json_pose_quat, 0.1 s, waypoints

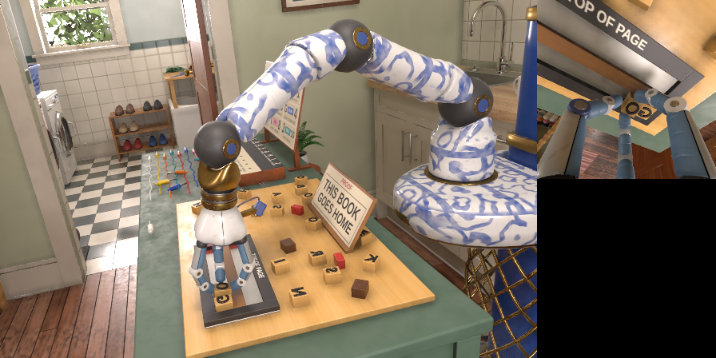R 635 189 50, 12 -1 -99, -2 100 -2, 25, tips 0 -15 145, 21 9 146, -21 9 146. Base. Camera 645 862 480, -16 -92 -35, -97 21 -11
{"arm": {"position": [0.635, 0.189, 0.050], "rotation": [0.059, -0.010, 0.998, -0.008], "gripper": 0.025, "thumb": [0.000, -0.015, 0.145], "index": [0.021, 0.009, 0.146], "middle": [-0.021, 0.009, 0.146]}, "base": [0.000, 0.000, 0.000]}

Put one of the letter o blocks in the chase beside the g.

{"arm": {"position": [0.637, 0.190, 0.047], "rotation": [0.033, -0.010, 0.999, -0.006], "gripper": 0.010, "thumb": [0.000, -0.016, 0.144], "index": [0.014, 0.009, 0.144], "middle": [-0.014, 0.008, 0.144]}}
